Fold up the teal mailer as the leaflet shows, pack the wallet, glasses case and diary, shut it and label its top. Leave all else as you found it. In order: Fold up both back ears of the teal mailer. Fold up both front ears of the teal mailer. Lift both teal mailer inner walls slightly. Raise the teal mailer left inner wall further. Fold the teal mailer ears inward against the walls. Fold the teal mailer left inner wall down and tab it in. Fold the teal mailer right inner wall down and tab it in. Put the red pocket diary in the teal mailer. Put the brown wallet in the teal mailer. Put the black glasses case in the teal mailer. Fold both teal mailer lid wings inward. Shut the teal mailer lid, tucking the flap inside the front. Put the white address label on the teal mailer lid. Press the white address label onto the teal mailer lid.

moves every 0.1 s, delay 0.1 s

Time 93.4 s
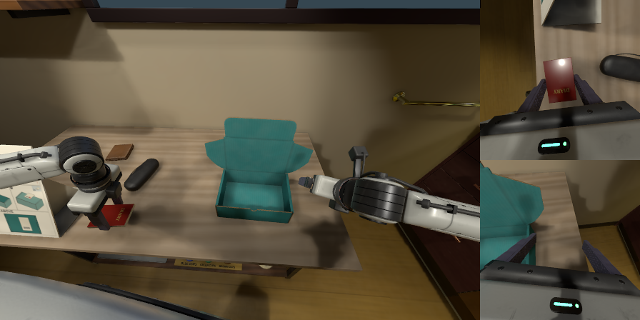C545 R567606323520577561592506462120e619549245 L399618310470595502505500600072e361541263 E512545

R555492485496516504500e518488465 L549483508500521500500e516518534
R555492485497516504500e515488465 L549484508500521500500e520516537
R554493485497515503500 L549485509500521500500
R554493485496515503500 L550487508500520500500
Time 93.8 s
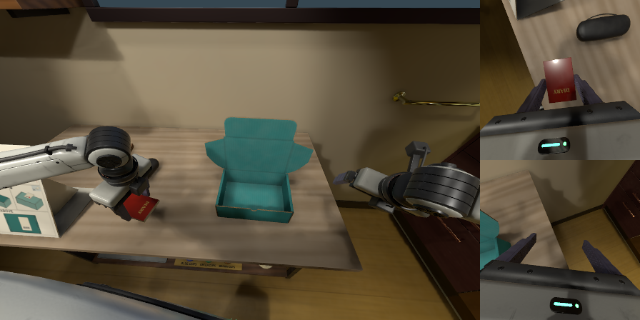C545 R589603317527581552581509443120e625545233 L418611313471595511533500594072e366547275 E512545

R554493485496516504500 L551489508500519500500e531507540
R554493485497516504500 L551492508500519500500e535494540
R554493485497515504500 L552495508500518500500e535486538
R554493485497515504500 L552497508500516499500e539480535
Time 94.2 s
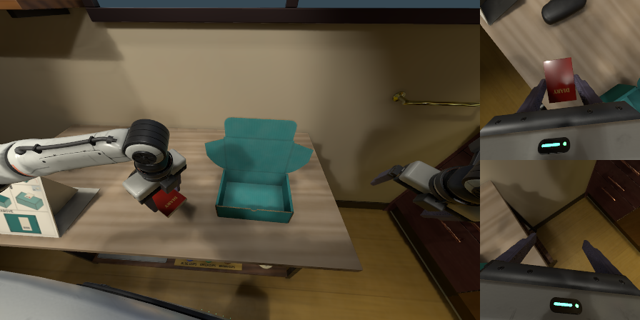C545 R613600309533585541565511425120e628541219 L441607316475595519560500580072e381550293 E512545

R553493485496516504500 L552499508500516499497e541479531
R553492485496516503500 L552500508500516499497e543487526
R553492485497515503500 L553500507500516499500e543489522
R553493484497515504500 L553499507500515499500e542489518
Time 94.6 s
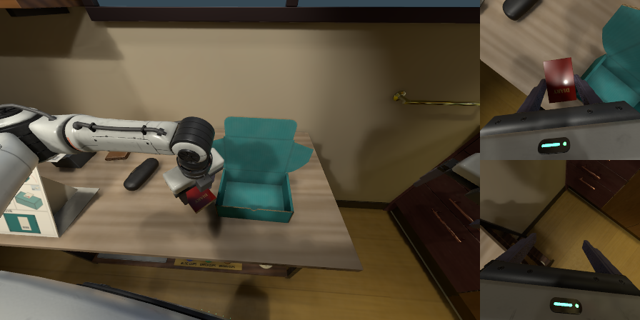C545 R636596302536589527544510411120e629538211 L464606319480595524578500563072e400542307 E512545

R553493484497516504500 L552499508500515499500e543493514
R552492485497516503500 L552500508500516499500e541496511
R551493485496515503500e500500509 L552500507500516499500
R552492485497515503500e500494513 L553499507500516499500
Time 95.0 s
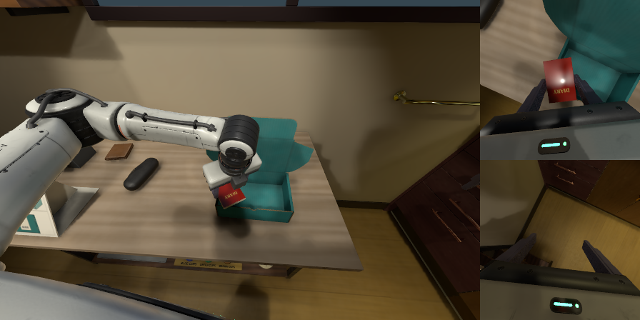C545 R660592295534593514521507403120e629537210 L488605322487595528590500543072e420537313 E512545

R553492485497516503500 L553500507501516499500
R548494486497515503500 L552501507501516499500
R529496492498509501500 L548500507500517499500
R510498497 L540500506500518500500
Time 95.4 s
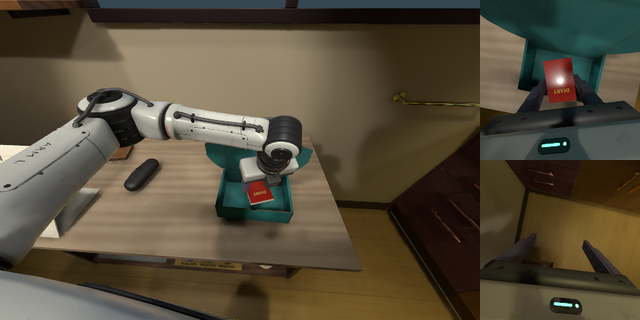C545 R681591288530595503499504400120e628537218 L511606325494595530598500519072e439538314 E512545

L525501505500519499500
L511504505500519499500e496509500
L504511511500513499500
L502520517501506499500
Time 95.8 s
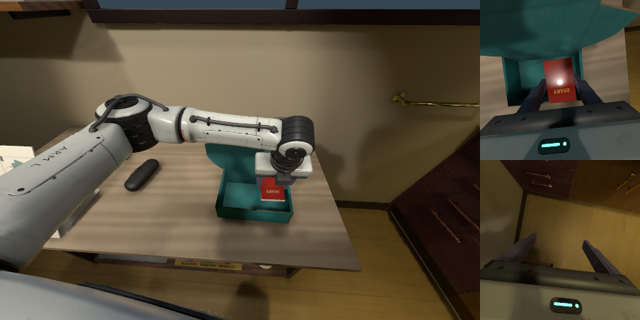C545 R682591288531595502498503400120e628537220 L521608327503595530600500491072e445541314 E512545

L501533512
L500541504500500500500
L500540500500500500497
L500535500500500500497
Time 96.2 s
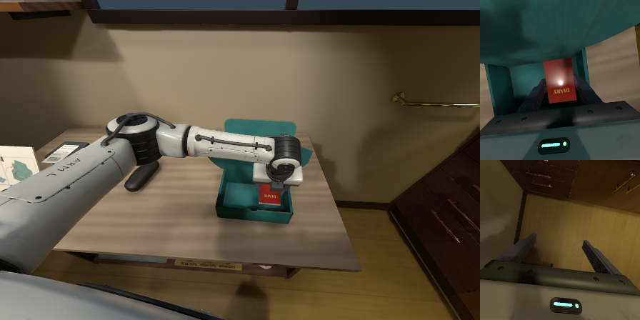C545 R682591288532595502498503400120e628537219 L522626331504595530599500488072e445551312 E512545

L500528500500500500497e503512498
L500519500501500500511e502507499
L500509500e501505499
L500503499e500500500
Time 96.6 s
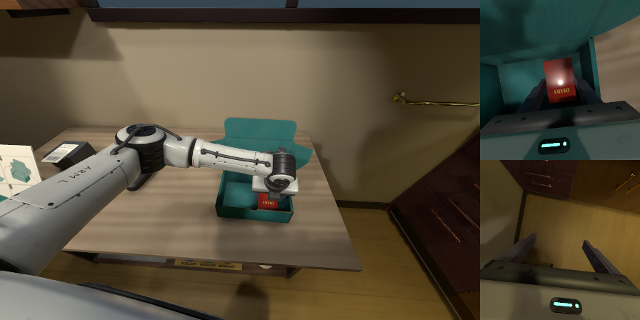C545 R682590288532595502498503400120e628537219 L522634331504595531599500488078e446554312 E512545

Le500500500
hold
hold
hold
L500475500
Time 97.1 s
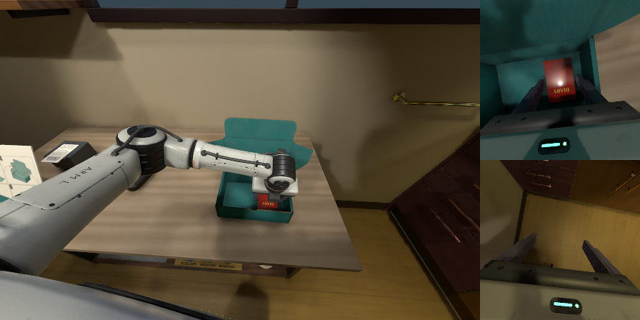C545 R682590288532595502498503400120e628537220 L522634331504595531599500488083e446554312 E512545

L500451499
L500444496e497471505
L496449492499500500505e496472504
L483462487e481478504
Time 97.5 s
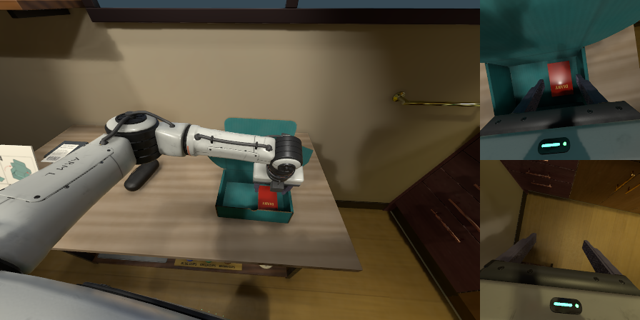C545 R682590288532595502498503400120e628537220 L522617330504595531599500488083e444546313 E512545

Re500501500 L468478483498502500500
L455489486497503501500
L446495491497503501500
L443498493497503501500
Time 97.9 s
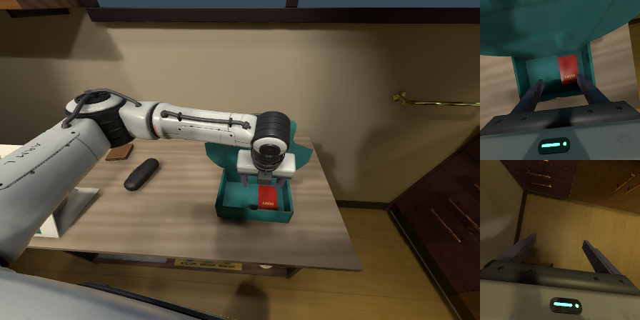C545 R682590288532595502498503400120e628537220 L506605324505596528599499485088e424539314 E512545

L443497493496503501500
L443498493496503501500
L443498493497503501500
L443497492497503502500
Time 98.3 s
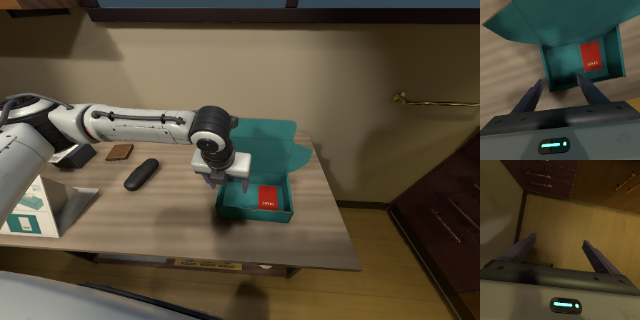C545 R682590288531595502498503400120e628537220 L484603322506597524598499481088e404539309 E512545

Re500501500 L447497493497502502500e452495468
L467499496498501501500e470496478
Le491499493
L500501500499500501500
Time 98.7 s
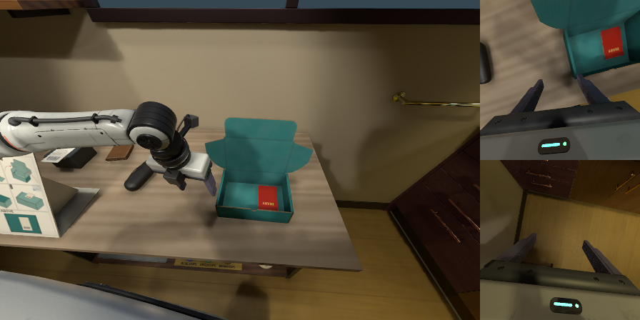C545 R682590288532595502498503400120e628537220 L463602320506598521597499477088e384537297 E512545

hold
hold
B500500504
B500500511
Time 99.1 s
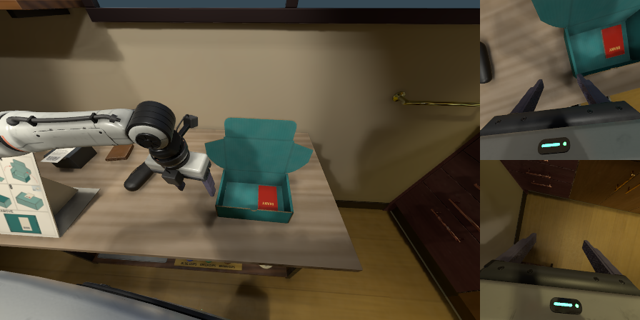C545 R682590288532595502498503400120e628537220 L463602319505598520597500477088e384537297 E512545

B499500519
B499500527
R499500501 L499500500 B499500534
B499500541
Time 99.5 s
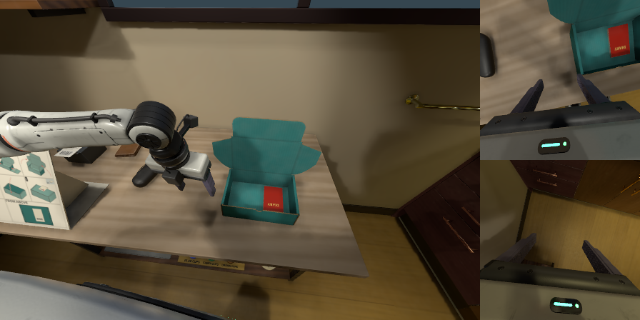C545 R682590288532595502498503400120e628537220 L463602319505598520597500477088e384537297 E512545

L499501500 B499500548
B499500554
R499500501 B499500560
B498500565
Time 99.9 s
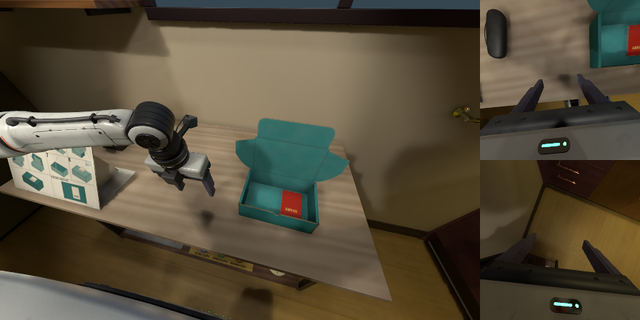C545 R682590288531595502498503400120e628537224 L462602319505598520597500477088e382537294 E512545

B498500569
L499499499 B498500573
B498500576
R500499501500499500500 B498499578
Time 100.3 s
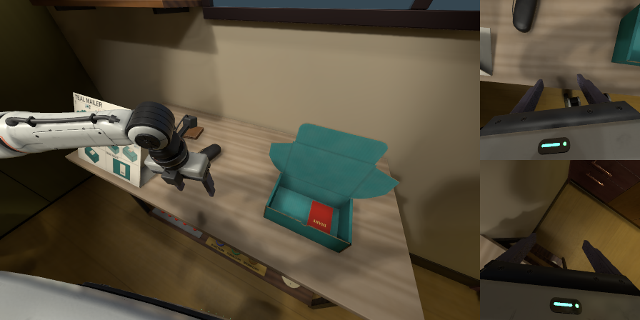C545 R682591289531595502498503400120e628537220 L462602319505598520597500477088e384537297 E512545

R500499500 B498499579
R500500500 B498500580
B498500580
B498500580
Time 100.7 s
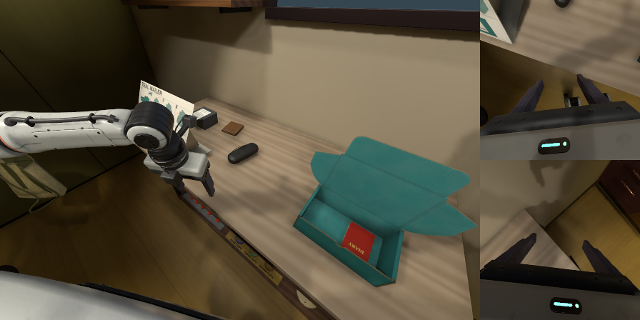C545 R682590289531595502499503400120e628537220 L462602319505598520597500477088e384537297 E512545

B498500578
B498500576
B498500573
B499500569
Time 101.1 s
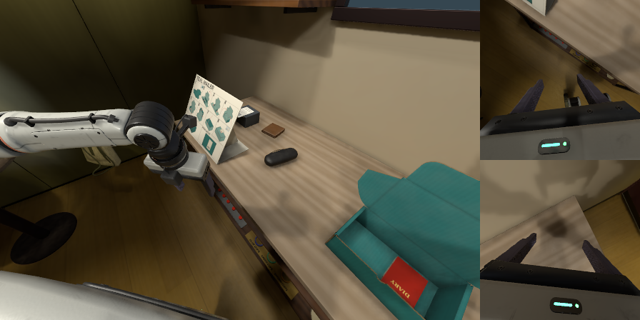C545 R682590289531595502499503400120e628537220 L462602319505598520597499477088e384537297 E512545

B499500564
R501500499 B499500559
B498500553
B498500547
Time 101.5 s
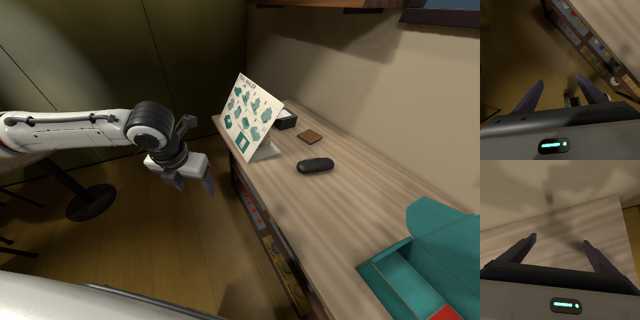C545 R682590289531595502499503400120e628537220 L462602319505598520597499477088e384537297 E512545

L501500500 B499500541
B500500534
B500500526
R500500499 B499500518
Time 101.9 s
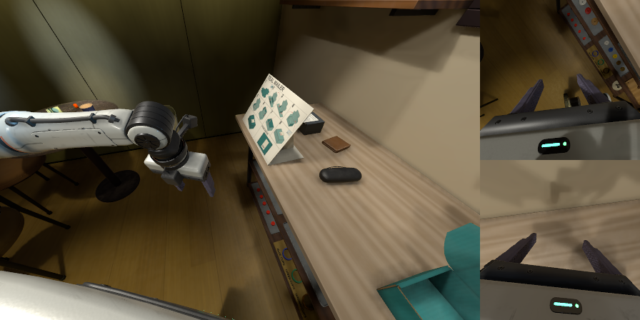C545 R682590289531595502499503400120e628537220 L462602319505598520597499477088e384537297 E512545

R501500498 B499500511
R501500498 L501500500 B501500506
B509500511
B520500525
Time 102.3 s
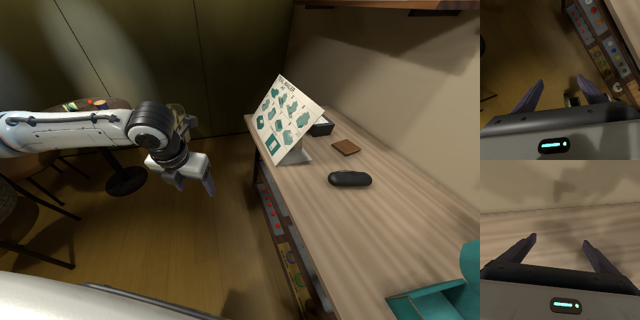C545 R682590288532595502499503400120e628537220 L462602320505598520597500477088e384537297 E512545

R499501504 B532501542
L499502502 B541502555
R499500503 L498501501 B547503563
B549503566
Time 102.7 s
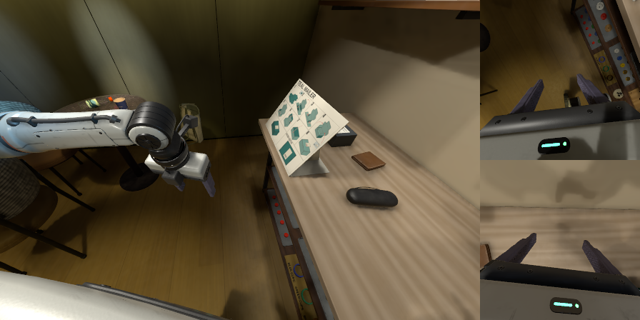C545 R682590288531595503499503400120e628537226 L462602320505598521597500477088e382537297 E512545

B548503565
R500500500 B545502560
B538502551
B528501539
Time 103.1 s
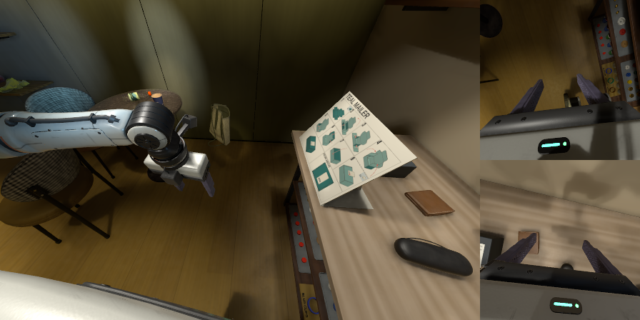C545 R682590289531595502499503400120e628537220 L462602319505598520597500477088e384537297 E512545

R500499497 B516501523
R501499496501501500500 L501499498
R501499495
L501499499
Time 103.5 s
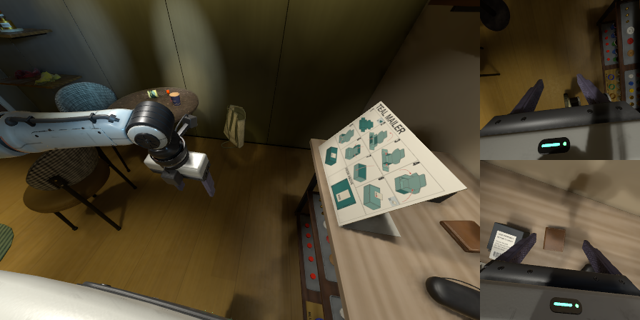C545 R682590288531595502498502400120e628537220 L462602319505598520597499477088e384537296 E512545

R500500501
hold
hold
hold
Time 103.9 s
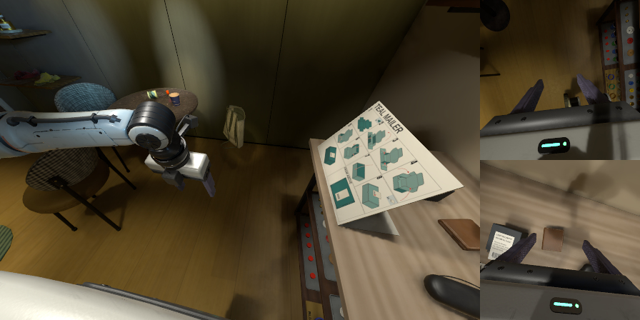C545 R682590288531595502498503400120e628537219 L462602319505598520597500477088e384537297 E512545

R498523506499500500500e499510505
R497547512498500500503
R497556514
R497554513499499500500
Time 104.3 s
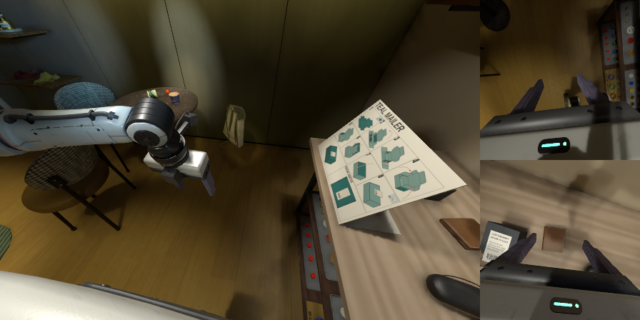C545 R681599291531595501498501400120e628539222 L462600319505598520597500477088e384537297 E512545

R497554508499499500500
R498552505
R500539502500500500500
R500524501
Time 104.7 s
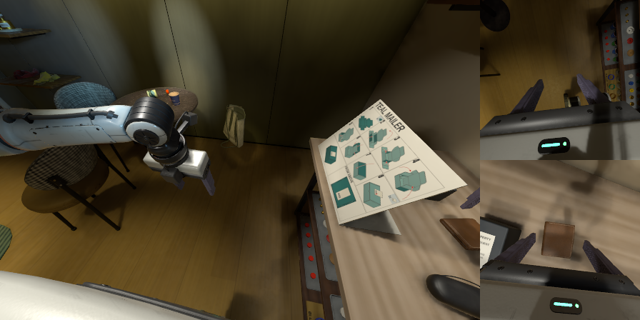C545 R680623295531595499499500400123e626547229 L462600319505598520597500477088e384537297 E512545

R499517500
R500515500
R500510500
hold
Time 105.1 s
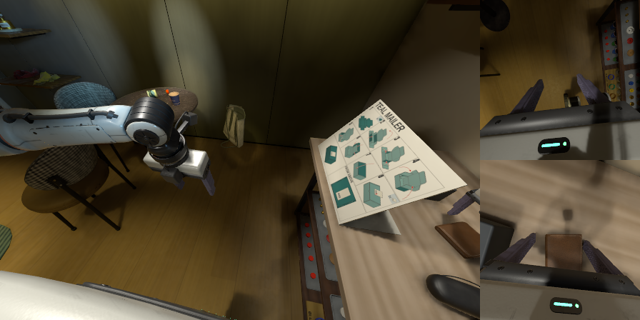C545 R680632295531595499498500400123e624551231 L462600319505598520597500477088e384537297 E512545

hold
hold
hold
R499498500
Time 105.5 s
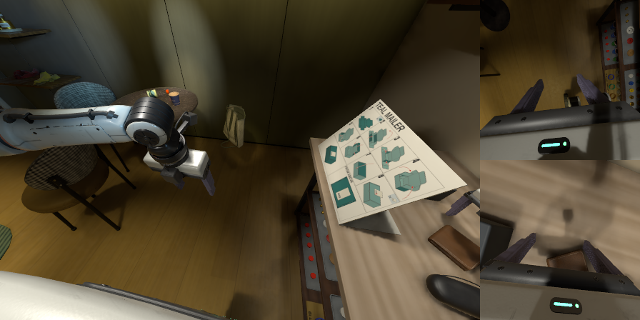C545 R680633295531595500499500400123e624551231 L462600319505598520597500477088e384537297 E512545

R494488497500496501500
R487480494500492501500
R477485489500486502500
R467495486499481503497
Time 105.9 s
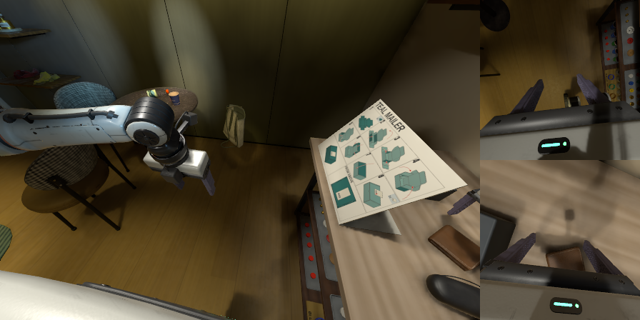C545 R677628294530595502505500400123e626548226 L462600319505598520597500477088e384537297 E512545

R462501483499478503500
R464503483499479503500
R478512489499487503500
R492521497
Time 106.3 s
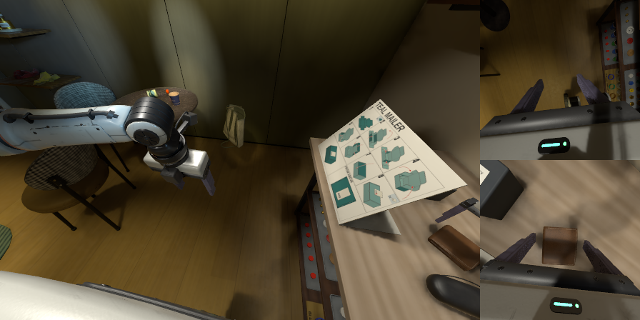C545 R662627287526596510535500406120e628544210 L463600319505598520597500477088e384537297 E512545

R499517500
R500506500
hold
hold
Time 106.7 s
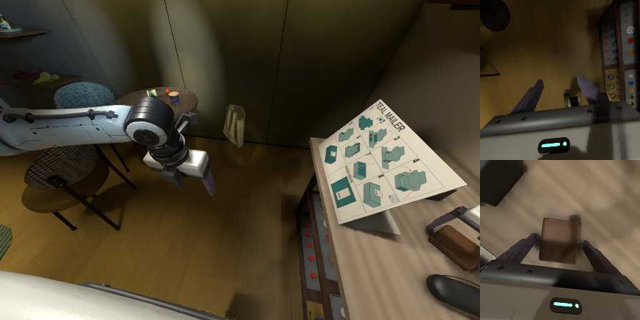C545 R660633286524597510539500408120e628545210 L462600319505598520597500477088e384537297 E512545

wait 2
R500499500500500500497
R500500500500500500497
hold
R500500500500500500497
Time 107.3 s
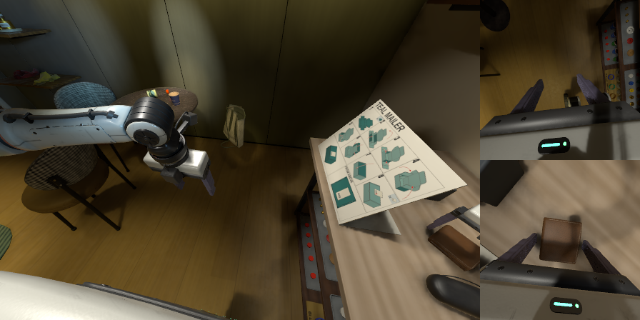C545 R660633286524597510538500408117e628545210 L462600319505598520597500477088e384537297 E512545

hold
R500500500500500500497
hold
R500500500500500500497
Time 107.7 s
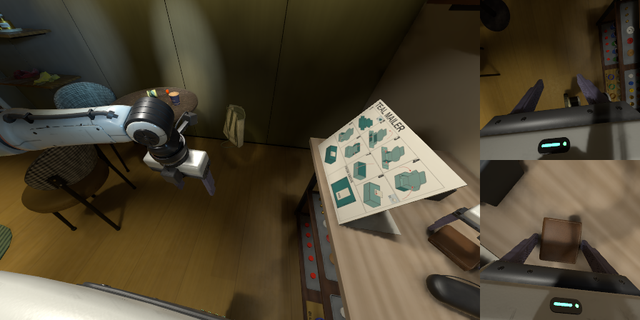C545 R660633286524597510538500408111e628545210 L462600319505598520597500477088e384537297 E512545

hold
R500500500500500500497
hold
R500500500500500500497
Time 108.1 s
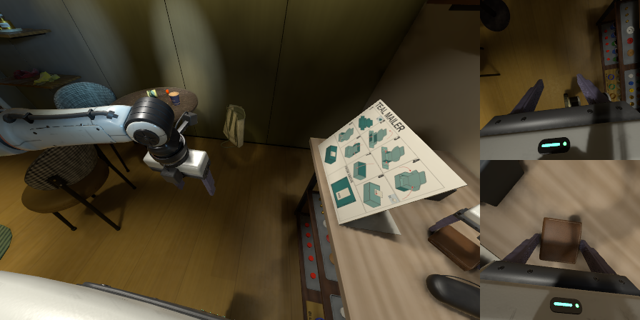C545 R660633286524597510538500408105e628545210 L462600319505598520597500477088e384537297 E512545

hold
R500500500500500500497
hold
R500500500500500500497
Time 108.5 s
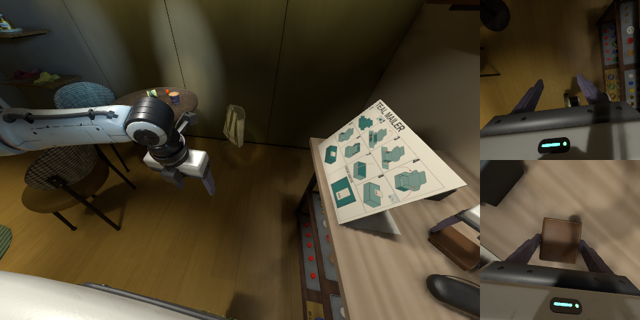C545 R660633286524597510538500408099e628545210 L462600319505598520597500477088e384537297 E512545

hold
R500500500500500500497
hold
R500500500500500500497
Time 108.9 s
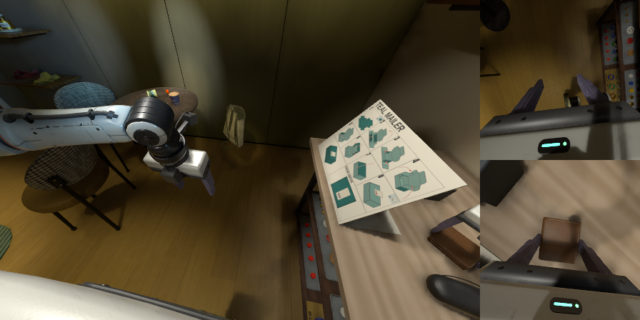C545 R660633286524597510538500408093e628545210 L462600319505598520597500477088e384537297 E512545

hold
R500500500500500500497
R500500500500500500497
R500500500500500500497
R500500500500500500497
R500500500500500500497
R500500500500500500497
R500500500500500500497
R500500500500500500497
R500489500500500500497
R498469499500500500497
R490460494500500500497
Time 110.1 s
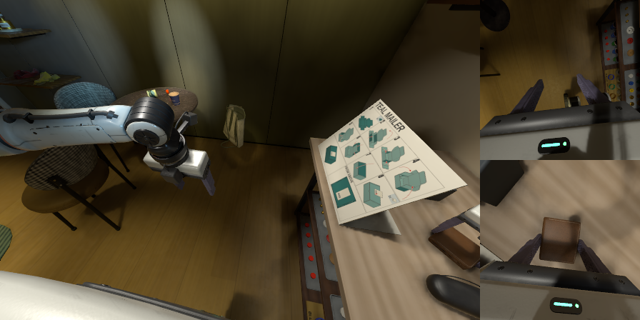C545 R660632286523597510539500408092e628544209 L462600319505598520597500477088e384537297 E512545

R477465486500500500497
R467474480500500500497
R462479478500500500497
R458482479500500500497
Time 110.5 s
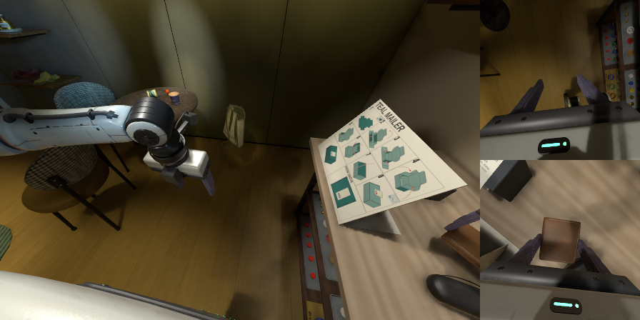C545 R648615280524597510539500408091e628537197 L462600319505598520597500477088e384537297 E512545

R456483481500500500497
R455482483499500501497
R454483485499500501497
R454483489500500501497
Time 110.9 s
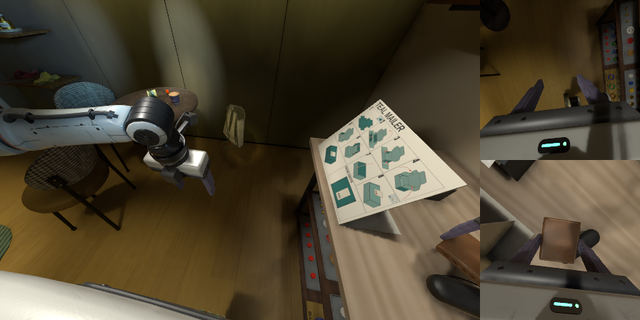C545 R631608273524596510539500408091e627534192 L462600319505598520597500477088e384537297 E512545

R453483493500500501497
R451484495499500501497
R451484497499500501497
R462487499500500501497
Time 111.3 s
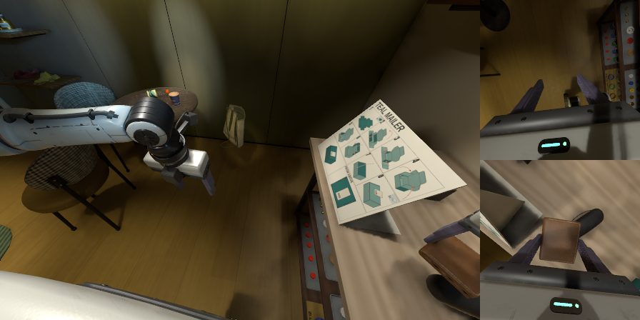C545 R608600269524596510539500408091e628536198 L462600319505598520597500477088e384537297 E512545

R482494500500500500497
R496499500499500500497
hold
hold
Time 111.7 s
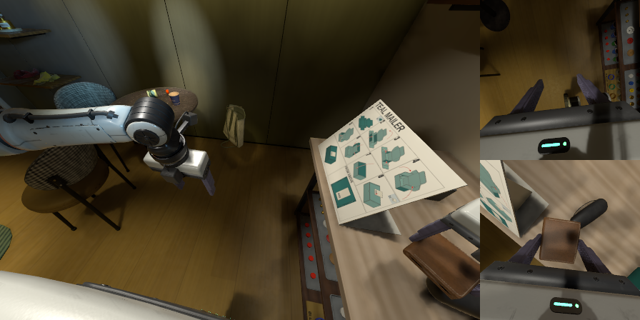C545 R601597269524597510539499408091e628537202 L462600319505598520597500477088e384537297 E512545

B498500497
B494500488
B488500475
R500500498 B481501463
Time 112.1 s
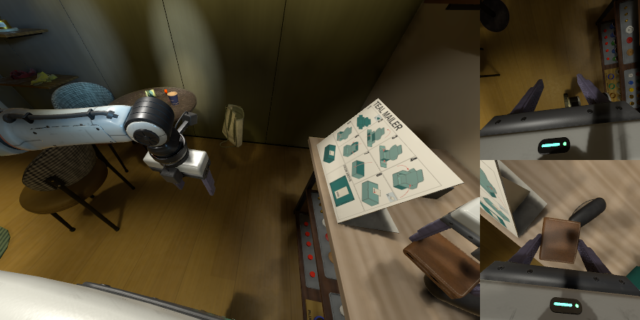C545 R601597269524597509539499408091e628538199 L463600319505598520597500477088e385537297 E512545

L501499499 B476501452
R500499498501500500500 B471501442
L501500500 B468502435
B466503430
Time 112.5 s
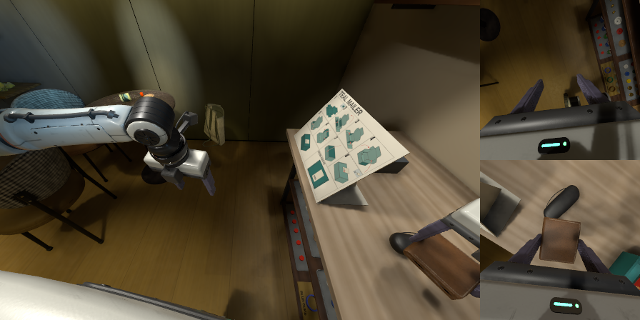C545 R601597268524597510539500408091e628537201 L463600319505598520597500477088e385537297 E512545

B464503427
B464502427
B465502429
R500500500 B467502433
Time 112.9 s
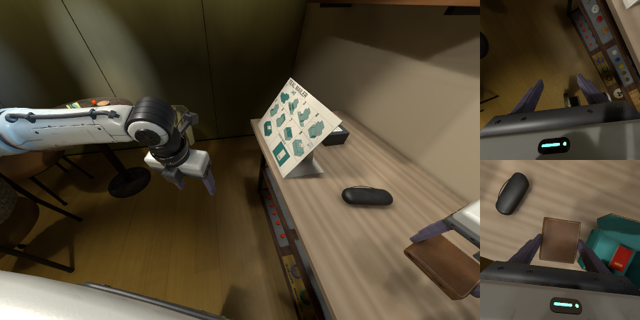C545 R601597269524596510539500408091e628537200 L463600319505598520597500477088e385537298 E512545

B470502439
B475501448
R500500501499500500500 B480501458
B485501470
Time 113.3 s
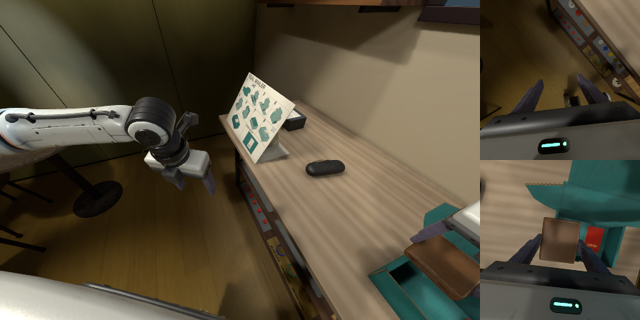C545 R601597269524596511539500408091e628537201 L463600320505598520597500477088e385537298 E512545

R499499502 L499500501 B491500482
hold
L499501501
hold
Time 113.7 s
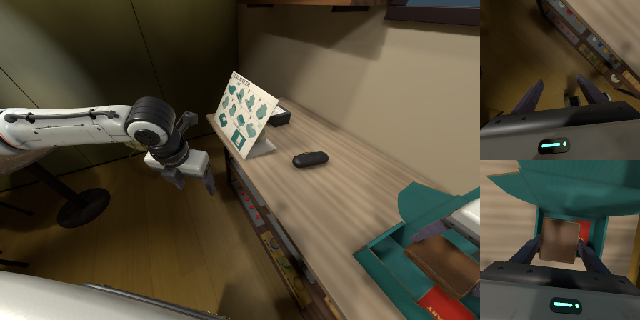C545 R601597269524597510539500408091e628537202 L463600320505598520597500477088e385537298 E512545

L500500499
hold
R500500500
hold
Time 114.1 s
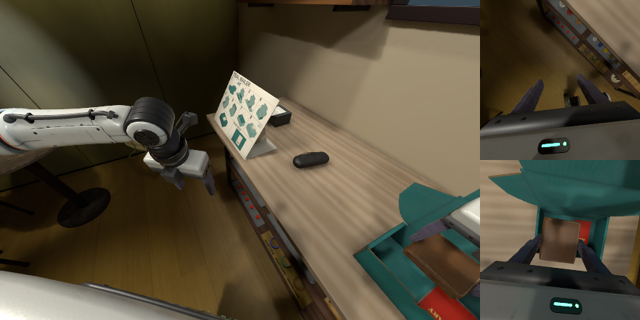C545 R601597269524597510539500408091e628537201 L463600319505598520597500477088e384537297 E512545

hold
R506517505500499500500
R512535510
R511540509500499500500
